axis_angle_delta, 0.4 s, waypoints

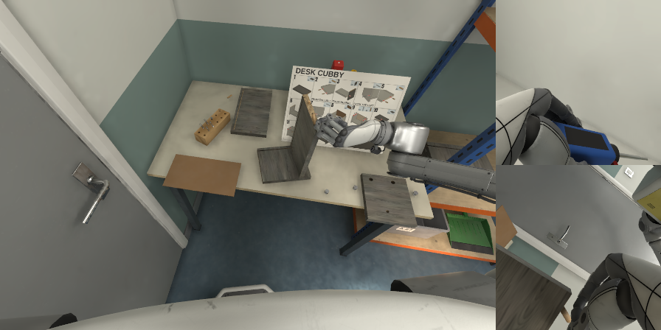R 574 -250 1105, 78 62 1, -62 78 9, 0, tips 19 45 121, 19 58 124, 7 48 69, -11 46 62. L 726 -34 1750, 62 51 -59, -74 15 -65, 35, tips 14 -24 133, 23 -75 136, 7 -75 136, -12 -67 132. Base. Head -5 56. Camera 127 -10 1570, 56 -5 -83, -9 -100 0

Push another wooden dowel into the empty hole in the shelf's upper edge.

right position: 0.1 0.0 -0.1; thumb: 0.0 0.3 0.0; index: 0.1 -0.4 -0.2; middle: 0.0 0.0 0.0; ring: 0.0 0.0 0.0
left position: 0.0 0.0 0.1; gripper: 2.0; thumb: 1.1 -5.9 -3.4; index: -0.2 3.6 -1.6; middle: -0.1 2.2 -0.9; ring: 0.1 0.6 -0.2
base: 0.0 0.0 0.0
